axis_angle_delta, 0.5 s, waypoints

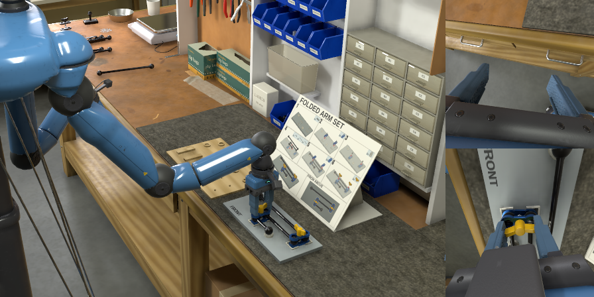R 582 -364 63, 0 0 -100, 100 6 0, 45. L 419 402 101, 51 29 -81, 0 -94 -33, 94. Base. Camera -434 -1686 1192, 48 73 -48, 83 -55 0

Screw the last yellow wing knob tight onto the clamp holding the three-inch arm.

right position: 0.0 0.0 0.1; rotation: -0.01 0.00 -1.00 64.9; gripper: 3.5
left position: 0.0 0.0 0.0
base: 0.0 0.0 0.0
